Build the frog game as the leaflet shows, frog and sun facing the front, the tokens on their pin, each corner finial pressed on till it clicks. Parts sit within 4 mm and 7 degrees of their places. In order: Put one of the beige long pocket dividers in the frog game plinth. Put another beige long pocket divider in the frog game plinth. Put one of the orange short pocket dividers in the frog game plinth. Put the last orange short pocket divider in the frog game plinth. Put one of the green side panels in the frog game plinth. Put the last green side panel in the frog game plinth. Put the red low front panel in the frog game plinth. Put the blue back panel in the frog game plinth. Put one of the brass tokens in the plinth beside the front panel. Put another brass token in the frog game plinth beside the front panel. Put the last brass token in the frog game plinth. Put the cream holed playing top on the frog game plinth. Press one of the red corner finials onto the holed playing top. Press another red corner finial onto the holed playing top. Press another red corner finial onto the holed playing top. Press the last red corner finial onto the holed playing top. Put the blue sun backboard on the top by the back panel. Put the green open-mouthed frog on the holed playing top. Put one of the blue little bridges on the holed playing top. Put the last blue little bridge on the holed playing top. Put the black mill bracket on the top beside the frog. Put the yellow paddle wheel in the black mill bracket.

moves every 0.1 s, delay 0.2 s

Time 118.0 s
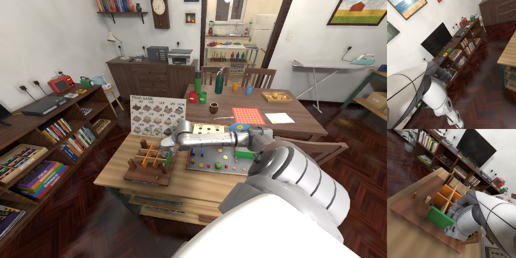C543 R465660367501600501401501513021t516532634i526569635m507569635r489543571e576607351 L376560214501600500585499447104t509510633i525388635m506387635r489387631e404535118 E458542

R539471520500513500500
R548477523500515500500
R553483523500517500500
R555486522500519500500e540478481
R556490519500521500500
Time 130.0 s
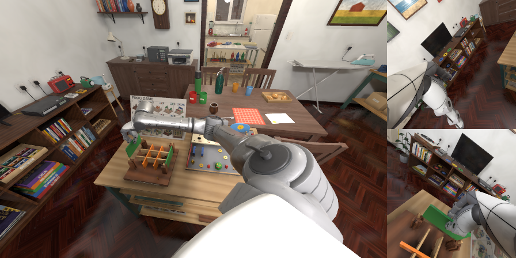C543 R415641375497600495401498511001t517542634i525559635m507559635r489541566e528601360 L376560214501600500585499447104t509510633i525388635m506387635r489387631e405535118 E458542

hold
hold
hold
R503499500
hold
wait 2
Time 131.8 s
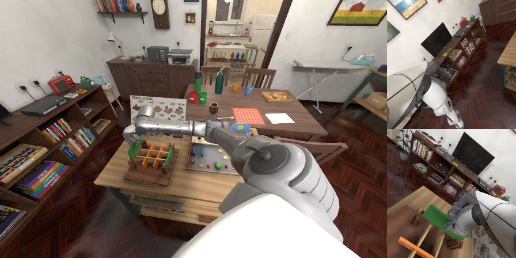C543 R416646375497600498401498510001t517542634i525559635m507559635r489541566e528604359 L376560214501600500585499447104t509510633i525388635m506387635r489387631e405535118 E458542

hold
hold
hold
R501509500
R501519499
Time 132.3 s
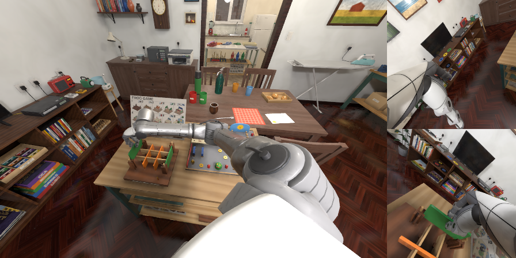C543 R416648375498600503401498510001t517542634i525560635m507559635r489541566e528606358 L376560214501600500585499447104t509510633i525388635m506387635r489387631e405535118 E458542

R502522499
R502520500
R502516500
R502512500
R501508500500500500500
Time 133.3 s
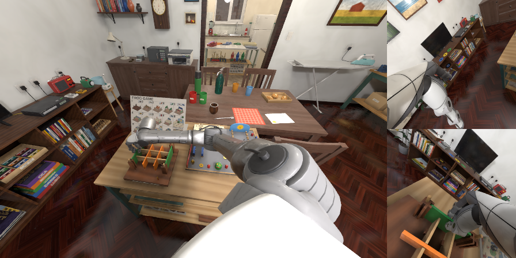C543 R416662374498600503401498510001t517542634i525560635m507559635r489541566e528611354 L376560214500600500585499447104t509510633i525388635m506387635r489387631e405535118 E458542

Rt500499500i500501500m500501500r500501500
Rr500501500
Rt500499500i500501500m500501500
Ri500501500m500501500
Rt499495500i500505500m500505500
Rt499493500i500507500m500508500r500501502
Rr500501503
Rm499503500r500501504
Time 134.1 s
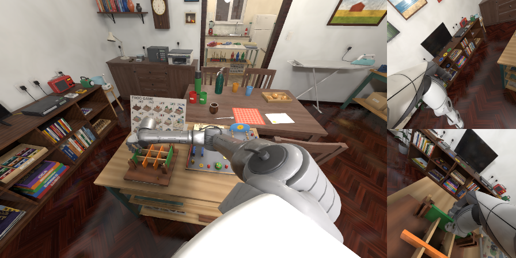C543 R416662374498600503401498510008t517539634i525563636m508562635r489542567e528611354 L376560214501600500585499447104t509510633i525388635m506387635r489387631e405535118 E458542

hold
Rt500499500
hold
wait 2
R502489499
R504477499
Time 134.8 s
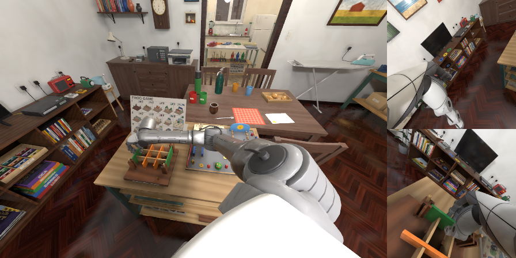C543 R416662374498600503401498510020t516533634i525569636m507569636r489543571e528611354 L376560214501600500585499447104t509510633i525388635m506387635r489387631e405535118 E458542

R512467500
R521461500499501500500
R536463500
R549471500
R557482500499501499500
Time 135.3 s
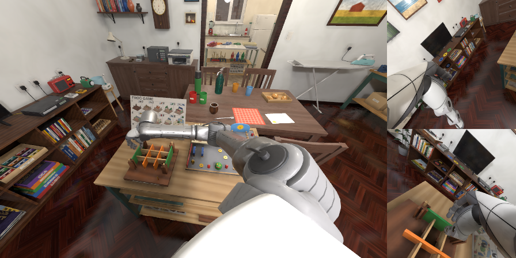C543 R421649374498600503401498511020t516533634i525569636m507569636r489543571e533607358 L376560214501600500585499447104t509510633i525388635m506387635r489387631e405535118 E458542

R560493500e556486502
R561502500e558487497
R561508500498501499500
R561513500
R560518499
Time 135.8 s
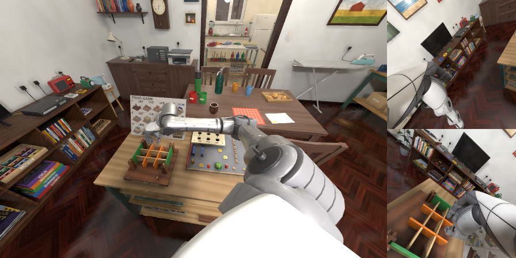C543 R449641375498600503401498512020t516533634i525569636m507569636r489543571e562600360 L376560214501600500585499447104t509510633i525388635m506387635r489387631e405535118 E458542

R558523499498501499500
R554525499
R547526500
R539527500
R529525500
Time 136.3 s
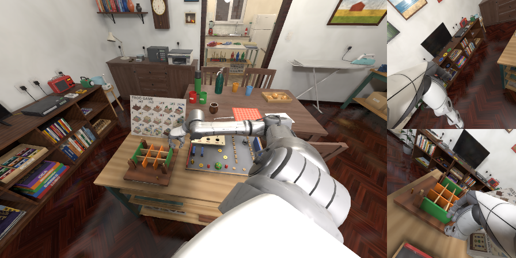C543 R480651375499600501401499514020t516533634i525569636m507569636r489543571e590593351 L376560214501600500585499447104t509510633i525388635m506387635r489387631e404535118 E458542

R520523499500501499500
R511517499
R505511499
R502506499
hold
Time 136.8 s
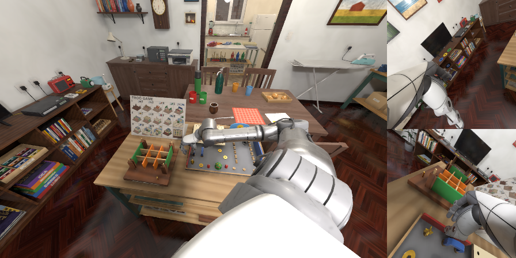C543 R494664375500600500401500515020t516533634i525569636m507569636r489543571e600592345 L376560215500600500585499447104t509510633i525388635m506387635r489387631e404535118 E458542

hold
hold
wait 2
R499499499
hold
hold
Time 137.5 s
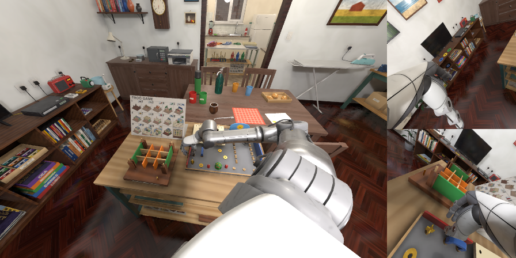C543 R495665375500600500401500515020t516533634i525569636m507569636r489543571e600593344 L376560214500600500585499447104t509510633i525388635m506387635r489387631e404535118 E458542

hold
R501504500
R500510501
R500512500
R501511500
R501510499
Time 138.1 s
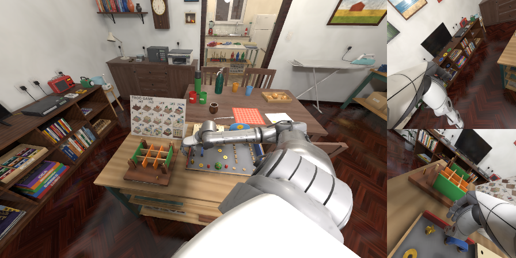C543 R494668375500600500401500515020t516533634i525569636m507569636r489543571e599595344 L376560215500600500585499447104t509510633i525388635m506387635r489387631e404535118 E458542

R500509499
R501507500
R501504500
hold
hold
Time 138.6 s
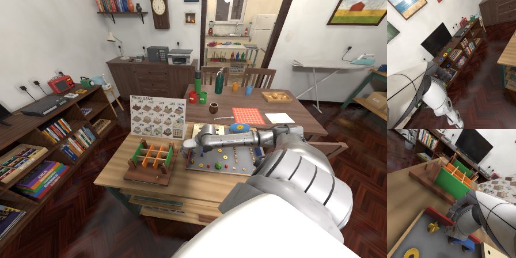C543 R494673375500600500401500515020t516533634i525569636m507569636r489543571e598598343 L376560214500600500585499447104t509510633i525388635m506387635r489387631e404535118 E458542

hold
Rt501504500i500495500m500496500
Rt501505500i500494500m500495500
Rt501505500i500493500m500495500
Rt501504500i500493500m500494500
Rt501504500i500493500m500495500
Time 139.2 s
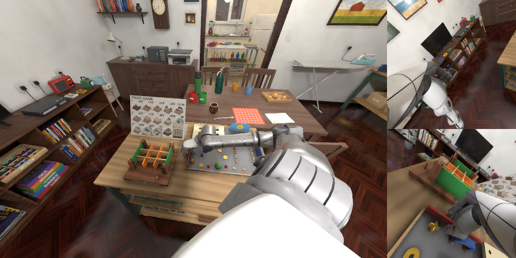C543 R494674375500600500401500515012t516536634i525564636m507565636r489543571e598598343 L376560214500600500585499447104t509510633i525388635m506387635r489387631e404535118 E458542

Rt501504500i500493499m500494499
Rt500499500i500498499m500494500
R501500499t501506498i499496498m500498499
Rt501513496i498494498m500498498r501501497
Rt502517494i498493498m500496497r501500497
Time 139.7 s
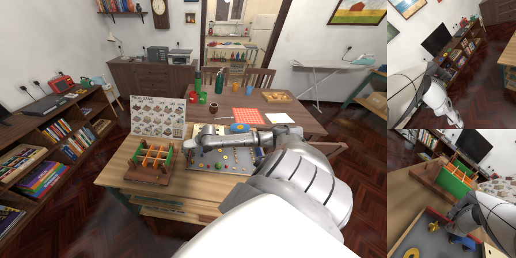C543 R494674375500600500401500515004t516537635i526558636m507557636r489543571e598598343 L376560215500600500585499447104t509510633i525388635m506387635r489387631e404535118 E458542

Rt501515495i498492497m500495497r500500497
Rt501514495i498490496m499493496r500500497
Rt501514496m499493497r500500497
Rt501514495i498491497r500500497
Rt501514495r500501497
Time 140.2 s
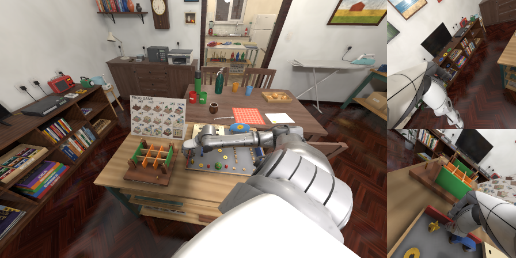C543 R494674375500600500401500515001t517541634i526558636m507558635r489543567e598598343 L376560214500600500585499447104t509510633i525388635m506387635r489387631e404535118 E458542

Ri498493498r499498501
Ri498493497r499499501
hold
Rr500499501
hold
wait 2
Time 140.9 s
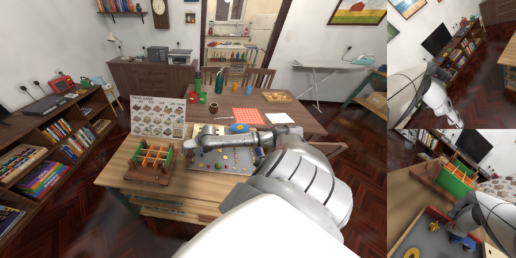C543 R494674375500600500401500515001t517541634i526558636m507558635r488542566e598598343 L376560214500600500585499447104t509510633i525388635m506387635r489387631e404535118 E458542

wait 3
R500496499
R500492499
R501486500
R501482500
R500485500
R500490499
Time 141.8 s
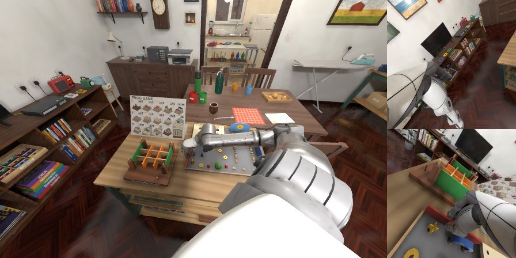C543 R494671375500600500401500515001t517541634i526558636m507558635r489541566e598597343 L376560214500600500585499447104t509510633i525388635m506387635r489387631e404535118 E458542

hold
R501498500
hold
hold
R500490499
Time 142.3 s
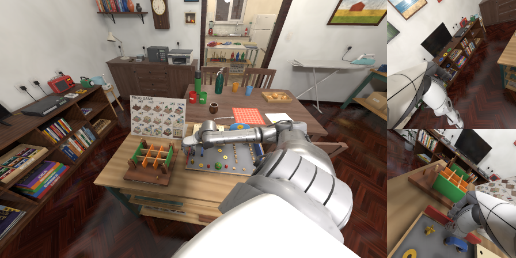C543 R494666375500600500401500515001t517541634i526558636m507558635r489541566e599594344 L376560214500600500585499447104t509510633i525388635m506387635r489387631e404535118 E458542

R498480498500498500500
R494474496500492500500
R491472495501487500500
R486472492501483501500
R482473491500480501500
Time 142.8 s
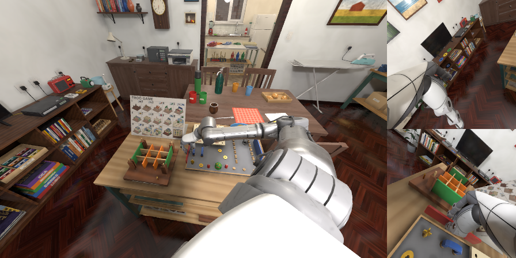C543 R493659375500600501400500510001t517541634i526558636m507558635r489541566e599589347 L376560214500600500585499447104t509510633i525388635m506387635r489387631e404535118 E458542

R479475490500478501500
R477479488500478501500
R475482487500477501500
R474484487500475501500
R474486488500475501500
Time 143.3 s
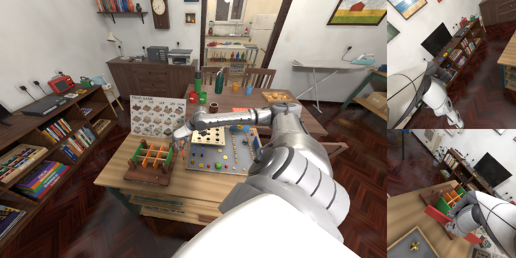C543 R483646370498600502404499473001t517541634i526558636m507558635r489541566e590580356 L376560214500600500585499447104t509510633i525388635m506387635r489387631e404535118 E458542

R473488487499475501500
R472490486499475500500
R472492486500476500500
R472494486500476501500
R472497486500476501500
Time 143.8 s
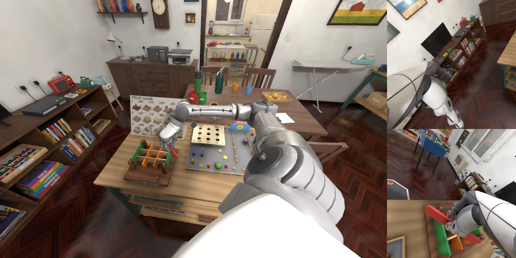C543 R468640363496600501426498433001t517541634i526558636m507558635r489541566e571584364 L376560214500600500585499447104t509510633i525388635m506387635r489387631e404535118 E458542

R472499486500477501500
R472501487500479501500
R474504488500482501500
R477506489500484501500
R481509490500486500500
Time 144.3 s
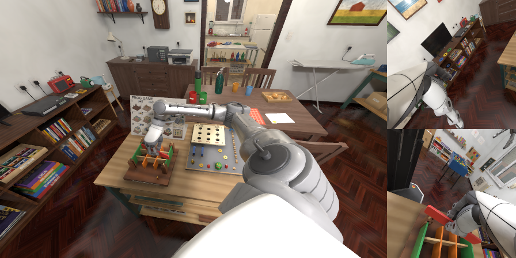C543 R453639355494600498462496407001t517541634i526558636m507558635r489541566e547588367 L376560214500600500585499447104t509510633i525388635m506387635r489387631e405535118 E458542

R483512491500488500500
R488515494500492500500
R493514496501496501500
R498511498
R501507499
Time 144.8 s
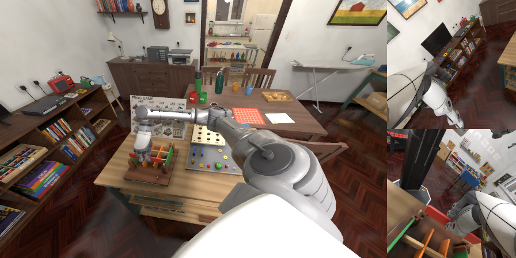C543 R443644350495600496485495401001t517541634i526558636m507558635r489541566e530592365 L376560214500600500585499447104t509510633i525388635m506387635r489387631e405535118 E458542

hold
R501500500
hold
hold
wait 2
R502499500
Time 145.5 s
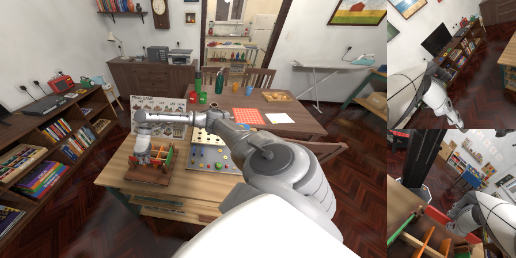C543 R441649350494600497487496401001t517541634i526558636m507558635r489541566e529594364 L376560214501600500585499447104t509510633i525388635m506387635r489387631e405535118 E458542

R503499500
hold
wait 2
R501503500499500500500
R502507500
R502508500499500500500
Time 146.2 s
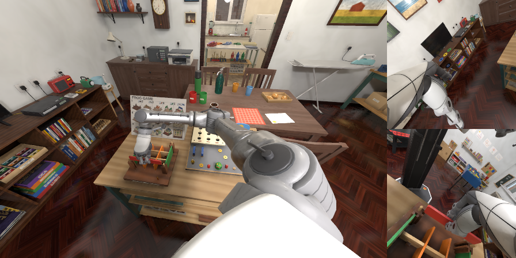C543 R441649350494600497487496401001t517541634i526558636m507558635r489541566e529594364 L376560214501600500585499447104t509510633i525388635m506387635r489387631e405535118 E458542

R502507500
R503505500
R504504500
R503504500500500499500
R502505500500500497500
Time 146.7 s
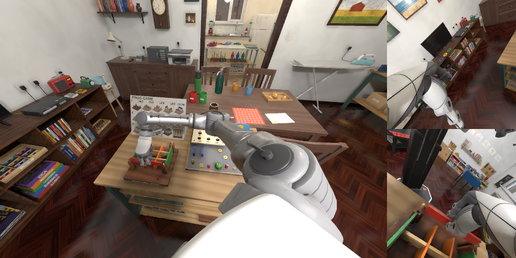C543 R442653350494600495487495401001t517541634i526558636m507558635r489541566e529596363 L376560214501600500585499447104t509510633i525388635m506387635r489387631e405535118 E458542

R502507500500500496500
R502508500499500496500
R503506499
R503502499
hold
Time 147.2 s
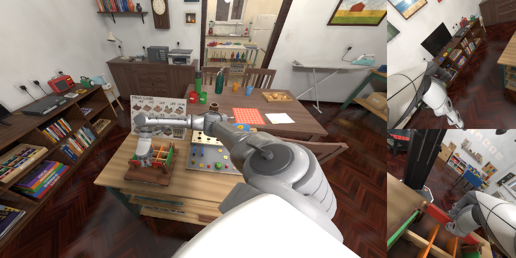C543 R442656350499600495487495401001t517540634i526558636m507558635r489541566e527597362 L376560214501600500585499447104t509510633i525388635m506387635r489387631e405535118 E458542

hold
R503494500
R503487500
R503485500
R502486500
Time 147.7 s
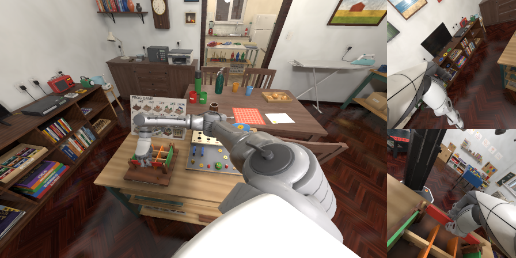C543 R442655350499600495487495401001t517540634i526558636m507558635r489541566e526597362 L376560214501600500585499447104t509510633i525388635m506387635r489387631e405535118 E458542

R502489499
R501493499
hold
R501498501
hold
